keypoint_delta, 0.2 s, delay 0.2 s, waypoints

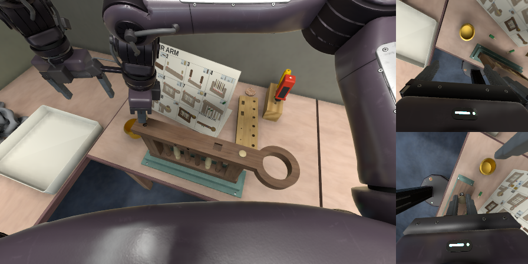R -157 380 283, -23 97 -5, -18 0 98, 18. L -309 351 338, 0 100 0, 100 0 4, 110. Base. Camera 684, 0 86 51, 100 0 0

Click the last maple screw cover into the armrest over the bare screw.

R494511497495499520502499484 L502499500499501500499501501 B500500500
